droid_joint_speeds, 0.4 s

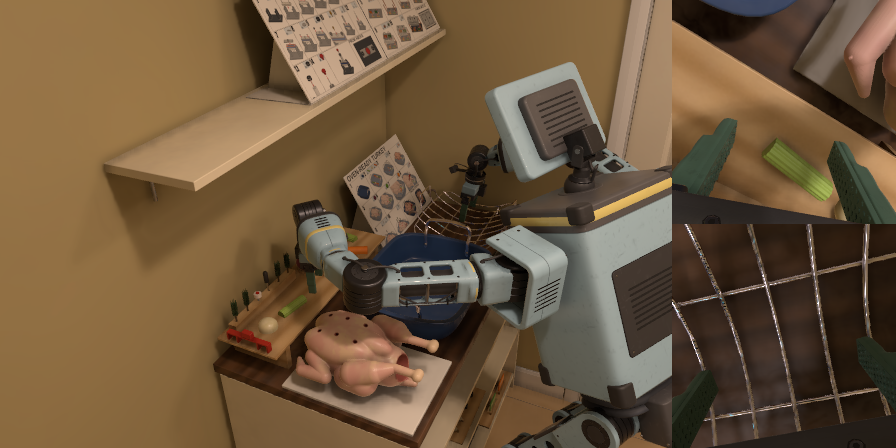R joints 124 21 -116 63 -72 67 8, 657 -169 87, 12 7 -99, 50 -86 0, 110. L joints 117 69 -85 80 -90 97 -121, 511 521 161, 0 -1 -100, -75 66 -1, 72. Torso joints 427. Base. Camera -703 1115 1097, 76 -42 -49, -52 -85 -7

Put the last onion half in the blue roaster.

[-0.01, 0.00, 0.00, -0.01, 0.00, 0.00, 0.00, 0.00, -0.03, 0.03, 0.06, -0.72, -0.12, -0.01, -0.46, 0.34, 0.001, 0.000, 0.000, 0.000]
